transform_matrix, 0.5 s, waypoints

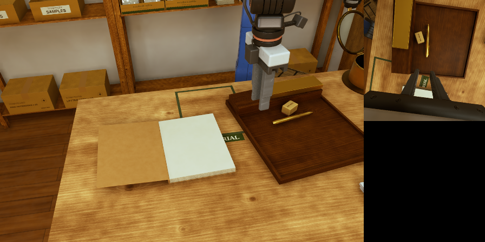R 708 181 103, -1 3 -100, 63 78 2, 35. Camera 1325 421 587, -58 -48 -65, -61 79 -4
matrix: -0.779 0.627 -0.012 0.708 0.627 0.778 0.032 0.181 0.029 0.018 -0.999 0.103; gripper: 0.035

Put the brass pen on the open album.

matrix: -0.839 0.544 -0.003 0.652 0.544 0.839 0.003 0.230 0.004 0.000 -1.000 0.072
